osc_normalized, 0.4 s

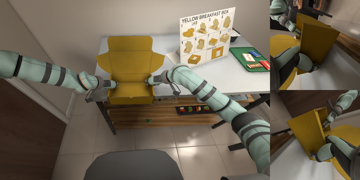R 511 -128 889, 44 0 -90, 10 99 5, 3, tips 13 35 102, 19 50 104, 4 51 105. L 517 96 879, 53 5 -85, -9 100 1, 5, tips 10 -32 103, 17 -49 104, 4 -50 105. Base. Camera 111 -6 1403, 58 -4 -81, -7 -100 1

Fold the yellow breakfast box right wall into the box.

[-0.006, 0.008, -0.065, -0.093, -0.132, -0.037, 1.00, -0.013, -0.081, 0.061, 0.003, 0.060, 0.033, -0.005, 0.032, 0.016, 0.000, 0.000, 0.000, 0.000, 0.000, 0.000, 1.00, 0.000, 0.000, 0.000, 0.000, 0.000, 0.000, 0.000, 0.000, 0.000, 0.000, 0.000, 0.000]
